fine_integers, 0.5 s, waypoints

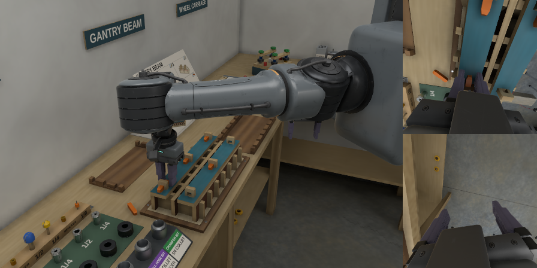R 533 -196 855, 0 0 -100, -43 -90 0, 94. L 361 460 944, 0 -1 -100, -76 -65 0, 25. Base. Camera -483 755 1551, 80 -39 -46, -44 -90 -1
53348,-19648,85458,30626,-7000,-7,9400,36119,46003,94444,28440,-13183,124,2476,0,0,0

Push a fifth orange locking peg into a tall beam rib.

53336,-19636,85451,30626,-6999,-9,9400,36337,46494,97587,28441,-13181,122,3776,-4,6,-1
